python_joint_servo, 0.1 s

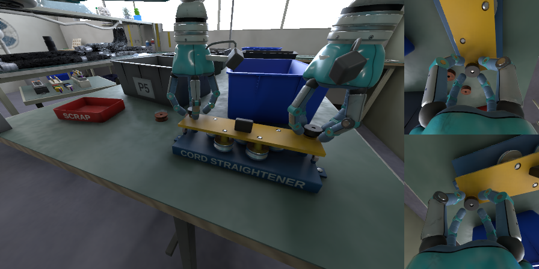R joints 86 34 -77 96 88 -85 51, 444 -64 81, 0 1 -100, 88 47 1, 37, tips 0 -25 123, 25 0 123, 0 26 123, -25 0 123. L joints 77 49 -70 106 -95 88 -78, 446 166 79, 1 0 -100, -86 -50 0, 37, tips 0 25 123, 25 0 123, 0 -25 123, -25 0 123. Torso joints 360. Base. Head 22 32. Camera 161 33 211, 78 31 -54, 37 -93 0
right.servo_j([1.507, 0.596, -1.340, 1.681, 1.527, -1.476, 0.891])
right.gripper.move(0.037)
right.move_thumb(0.000, -0.025, 0.123)
right.move_index(0.025, 0.000, 0.123)
right.move_middle(0.000, 0.026, 0.123)
right.move_ring(-0.025, 0.000, 0.123)
left.servo_j([1.341, 0.861, -1.218, 1.851, -1.666, 1.534, -1.363])
left.gripper.move(0.037)
left.move_thumb(0.000, 0.025, 0.123)
left.move_index(0.025, 0.000, 0.123)
left.move_middle(0.000, -0.025, 0.123)
left.move_ring(-0.025, 0.000, 0.123)
torso.move(0.360)
base.move(0.000, 0.000, 0.000)
head.move(0.378, 0.566)

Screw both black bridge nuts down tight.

right.servo_j([1.508, 0.596, -1.344, 1.678, 1.532, -1.474, 0.416])
right.move_thumb(0.000, -0.025, 0.122)
left.servo_j([1.327, 0.854, -1.203, 1.850, -1.677, 1.548, -0.892])
left.move_thumb(0.000, 0.026, 0.123)
